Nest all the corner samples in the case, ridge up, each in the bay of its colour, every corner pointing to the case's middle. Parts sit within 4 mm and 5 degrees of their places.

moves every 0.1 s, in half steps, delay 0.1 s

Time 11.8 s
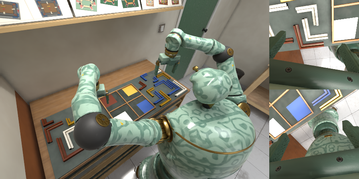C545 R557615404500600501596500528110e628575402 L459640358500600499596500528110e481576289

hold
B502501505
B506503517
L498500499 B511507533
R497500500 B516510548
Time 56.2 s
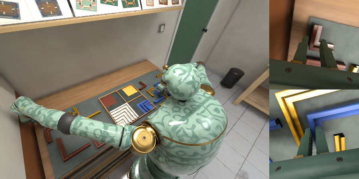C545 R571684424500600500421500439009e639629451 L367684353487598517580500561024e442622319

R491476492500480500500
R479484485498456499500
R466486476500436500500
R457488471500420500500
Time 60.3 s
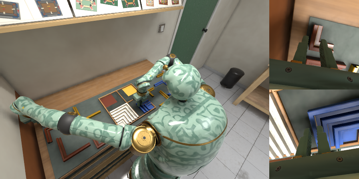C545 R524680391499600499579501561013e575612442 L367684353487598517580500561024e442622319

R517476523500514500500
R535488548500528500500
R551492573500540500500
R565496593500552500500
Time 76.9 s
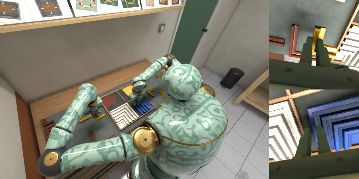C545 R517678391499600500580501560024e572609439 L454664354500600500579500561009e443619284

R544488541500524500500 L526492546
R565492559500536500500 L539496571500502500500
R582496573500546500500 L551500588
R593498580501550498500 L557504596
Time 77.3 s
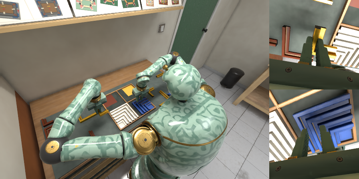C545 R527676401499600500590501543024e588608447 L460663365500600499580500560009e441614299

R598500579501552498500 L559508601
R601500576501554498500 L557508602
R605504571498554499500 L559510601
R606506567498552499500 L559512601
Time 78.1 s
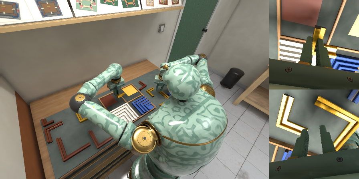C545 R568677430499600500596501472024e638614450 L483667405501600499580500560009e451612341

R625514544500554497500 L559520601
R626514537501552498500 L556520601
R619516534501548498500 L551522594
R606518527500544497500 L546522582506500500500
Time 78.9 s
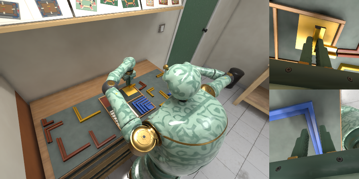C545 R611684444499600499561500421024e680632421 L503677440501600500580499560009e478620371

R501498498
R501498498
hold
hold
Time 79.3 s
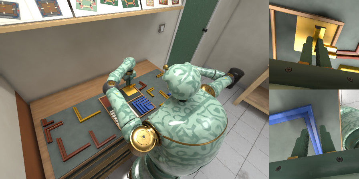C545 R611684444500600500561500420024e680632420 L503677440501600501580498560009e478620371

R500508500 L500520500499500502500
R501516498 L500540500
R501520498 L500540500
R500518500 L499526502502500501500
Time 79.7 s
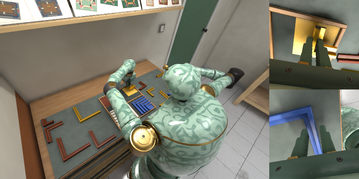C545 R611687444500600500561500421024e680632420 L503683440501600500580500560009e479624372

R500512500 L502518501
R501508498 L502514501
R500504500 L500508500
R500502500500500500476 L500504500500500500510
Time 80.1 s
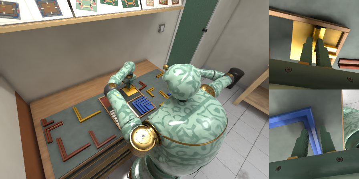C545 R611689444500600500561500421024e680632420 L503686441500600501580500560009e479625372

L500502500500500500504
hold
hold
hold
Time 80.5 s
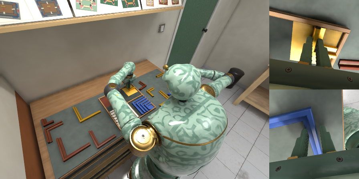C545 R611689444500600500561500421009e680632420 L503687441500600500580500560013e479626372

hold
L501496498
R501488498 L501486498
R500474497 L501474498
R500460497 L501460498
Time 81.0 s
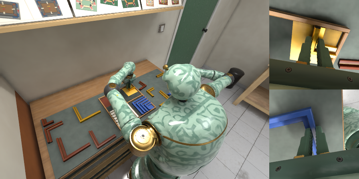C545 R611688445500600500561500420009e680632420 L503685441500600501580500560013e479624372

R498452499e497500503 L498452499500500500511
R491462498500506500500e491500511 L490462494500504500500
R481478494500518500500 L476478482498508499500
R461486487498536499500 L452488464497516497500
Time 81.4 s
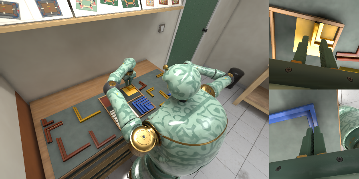C545 R610679444500600500558500418000e678631422 L502677440500600501581500559024e477620370

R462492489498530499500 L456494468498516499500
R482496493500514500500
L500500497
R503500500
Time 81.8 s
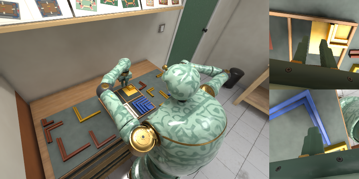C545 R604678442500600500544500410000e675629427 L495676435501600500585499552024e471620366

hold
R498498499500500500524
R506498500500498500500
R510498501500492500500
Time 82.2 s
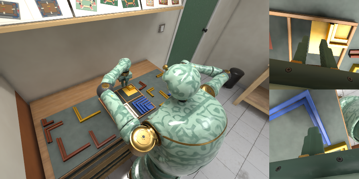C545 R604678442500600500544500410023e676629426 L495676435501600500585499552024e471620366

R517506502500484500500
R527516502500476500500
R529522504500476500500
R523524501501482498500
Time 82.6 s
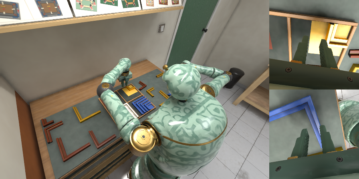C545 R608680443500600500553500415024e678631423 L495676435501600500585499552024e472620366

R513518500501490498500
hold
hold
hold
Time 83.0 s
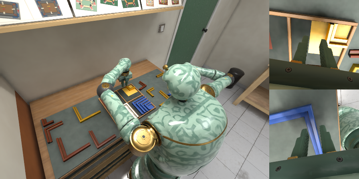C545 R611683443500600500560500420024e680632420 L495676435501600500585499552024e472620366

hold
R500508500
R500518500
R501522498
R501518498
R501514498
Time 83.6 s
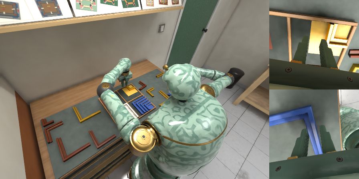C545 R611687443500600500560500420024e680632420 L495676435501600500585499552024e472620366

R500508500
R500504500
R500502500500500500476
hold
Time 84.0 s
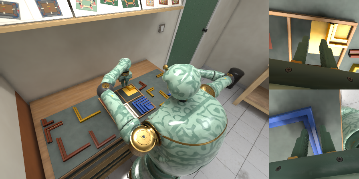C545 R611689444500600500560500420024e680633420 L495676435501600500585499552024e472620366

hold
hold
R500496497
R500488497
R501476498
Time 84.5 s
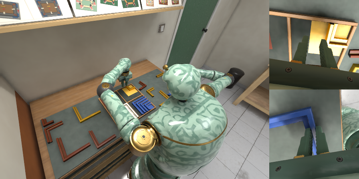C545 R611689443500600500560500420009e680632420 L495676435501600500585499552024e472620366

R500460500
R498452499500502500500 L500498497
R490462497500508500500 L491494492500504500500
R478478495500518500500 L476488482498510499500
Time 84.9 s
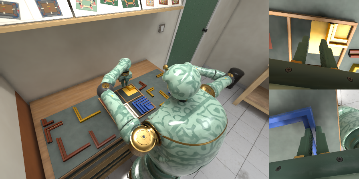C545 R611681443500600500559500419009e679631421 L495676435501600500585499552024e471620366

R453484491500538500500 L449488464498518499500
R428486486500558500500 L422494446497526497500
R409488480500572500500 L403498432494534498500
R400490478500580500500e411450579 L394498424494538498500
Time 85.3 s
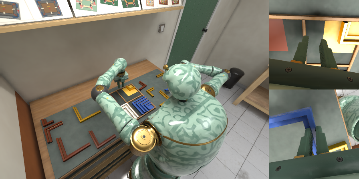C545 R599677441501600500530500405009e669625433 L482674427502600498592499539024e460621356

R396490477500584500500 L391498422493540499500
R397490475502586501500 L391498422493540499500
R399492474500586503500 L389500420493540499500
R402494473500584503500 L391502422493540499500
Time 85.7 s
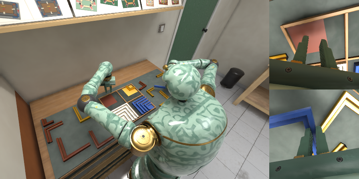C545 R580676437501600500477500403009e652618445 L462674413502600494599499514024e451623344

R403496469502584501500 L389502423493540502500
R404496468502584501500 L389504423493540502500
R405498466500586503500 L391506422493540502500
R407498465499586502500 L391506422493540502500
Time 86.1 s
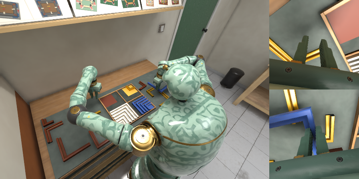C545 R560675430501600500425501434009e629617452 L439675397499599490599499485024e444626330

R409500461500586500500 L391508422495540503500
R409500459502584501500 L388508422495540503500
R410502457502584501500 L388510422495538503500
R413504457502586501500 L391510422496538505500
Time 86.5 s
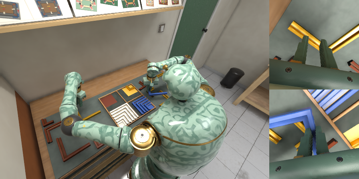C545 R540675422501600500400501490009e606620453 L415676380495599487590499457024e441630319

R416506454500586503500 L392512423496540505500
R417506452500584503500 L391512425496540505500
R423508458502578501500 L398512431498536506500
R432508463502568501500 L413514439498532506500
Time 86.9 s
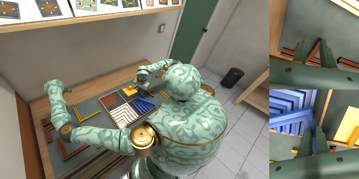C545 R522676412500600500414500550009e585624449 L392679364489598486574499433024e441634314

R453510472502548501500 L437514457498522506500
R475512483500528503500 L464512474499514504500
R491508495499514502500 L484506491
hold
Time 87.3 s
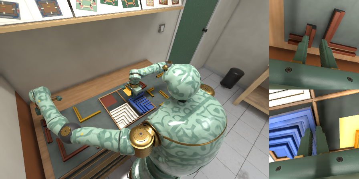C545 R511679406500600501438499578009e574628443 L378682354485598487561499421024e441635314

R500498500 L502500501500500503500
hold
L500498500
hold
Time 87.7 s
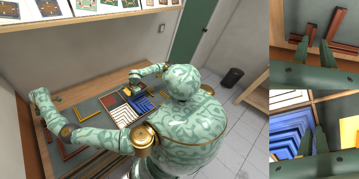C545 R511679406500600500439500580009e574629443 L377683354484598487561500420024e441635313

hold
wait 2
L503498500
R503498500
L503500500
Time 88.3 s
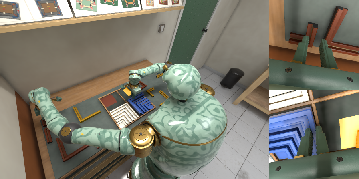C545 R511679406500600500439500579009e574629443 L377682354483598487561500421024e441635313

hold
hold
hold
R498512499 L500510503
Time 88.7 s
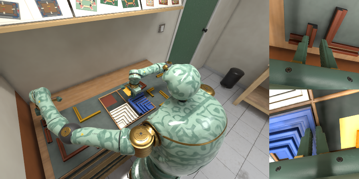C545 R511679406500600500439500579009e574629443 L378683354483598487561500421024e441635313

R498526499502500501500 L498520506
R501528498 L499524504
R504520498 L502522501
R504516498 L501516498
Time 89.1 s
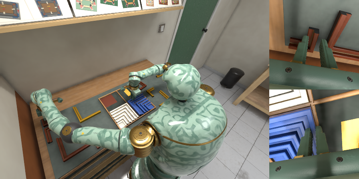C545 R511683406499600501439499579009e574631443 L377687355484598487561500421024e441637315

R501516498 L500510500
R500512500 L500506500
R500506500500500500510 L501502498500500500476
R501502498500500500503 L501500498
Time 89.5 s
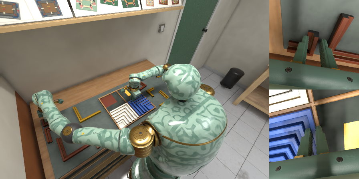C545 R511686406499600500439499579009e574633443 L377689355484598487561500421024e441638315

hold
hold
R500496500 L500498500
R500486500 L500488500
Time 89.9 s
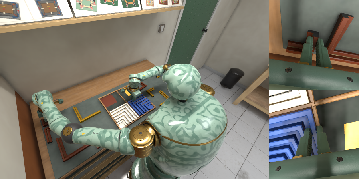C545 R511687406499600500439499579012e574634443 L377689355484598487561500421009e441638315

R503474500 L501474498
R503460500 L501458498
R503452500500500500512 L503450500
R503462503 L512460508500494500500
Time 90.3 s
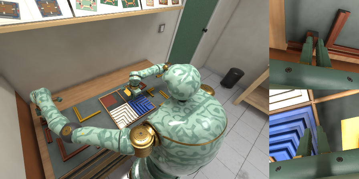C545 R512679406499600500439499580017e574629443 L377682355483598487561500421009e441635315

R506476511499500502500 L525474517500486500500
R516486527497498503500 L552482534498472499500
R526492541496496505500 L579484552498460499500
R534496550496494505500 L600486568498448499500
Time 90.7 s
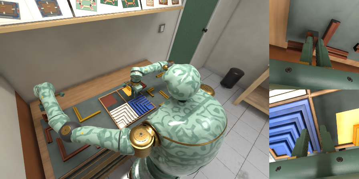C545 R514676411497600499438499579024e580627446 L387677362486598484575500433009e441634315

R536498557495496506500 L609488575498442499500
R536500557495496506500 L612490578498440499500
R536502557495494506500 L612492578500440497500
R537506558496494505500 L615494578501438498500
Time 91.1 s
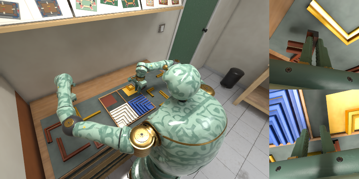C545 R521676422494600495436499577024e590628450 L407676376492598480594501465009e442632321

R536508557495496506500 L615496578501438498500
R536508557495496506500 L615498578501438498500
R534510558495494506500 L614500579500438497500
R536512560495494506500 L614502579501438498500
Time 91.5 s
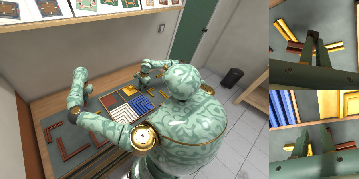C545 R529678436489599490432500574024e606631454 L434676395503598479599500515009e446625335

R536514557495496506500 L612502578501440498500
R534514553496496505500 L606506573501444498500
R529516546496496505500 L593508564501450498500
R519518533 L566512543501464498500
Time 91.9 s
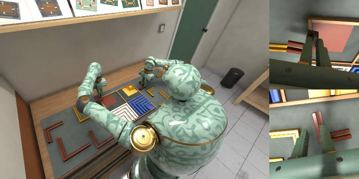C545 R535681446486598487430500571024e614633454 L454677408510598481587500549009e451623344

R511518518 L539512525501478498500
R505510504500500500500 L516510512
hold
hold
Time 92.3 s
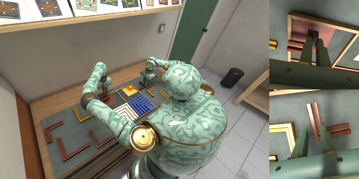C545 R537684450485598485430500571024e618634454 L461679413513598483580500560009e455623350

hold
R500500500
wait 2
R501498498 L500500497
hold
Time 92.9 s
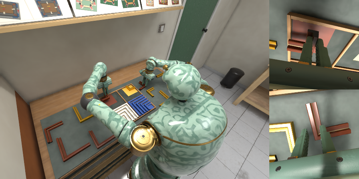C545 R537684450485598486430500571024e618634454 L461679413513598483580499560009e455623349

hold
hold
R498498496500498500500 L503498500494500498500
R495500493500496500500 L503498500490500494500
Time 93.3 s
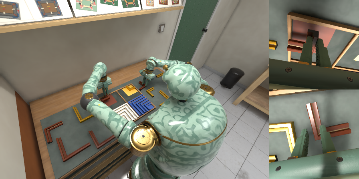C545 R537684450485598486430500571024e618634454 L461679413514598483580500560009e455623349

R495508496 L503508500491500495500
R498518499 L500520500
R501520498 L498524499
R501516498 L500522500
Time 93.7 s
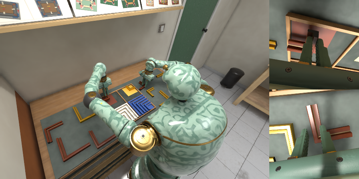C545 R536686449486598485428500570024e617635454 L461682413516596478580500561009e457624353

R501512498 L500518500
R500510500 L498514499
L498508499
R501500498500500500476 L500504500500500500510
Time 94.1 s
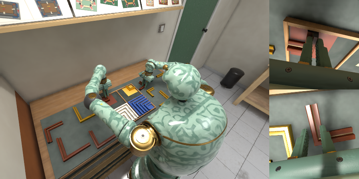C545 R536689449486598485429500570024e617637454 L460686413516596478580500560009e457627353

L500500500500500500504
L501500498
R500500500
hold
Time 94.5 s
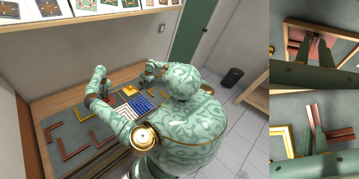C545 R536689449486598485429500570009e617637454 L460686413516596478580500560019e457627353

hold
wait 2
R500498500 L500496500
R500488500 L500486500
R500474497 L501474498
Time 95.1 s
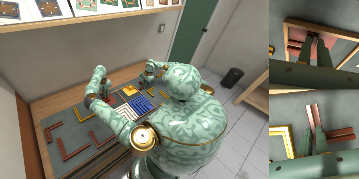C545 R536689449486598485429500570009e617637454 L460686413516596478580500560013e457627353

R500458497 L501460498
R500452497 L500452497500498500511
R492460493 L492462491500496500500
R483476486 L482478482502488501500
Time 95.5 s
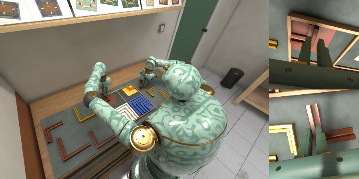C545 R536681449485598485429500570009e616633454 L460678413516596478579500561024e457622352

R464484472500502500500 L458488464503476503500
R446486459500504500500 L435492444505464504500
R431486449502504501500 L418496430506454505500
R422486444502504501500 L412498424506450505500
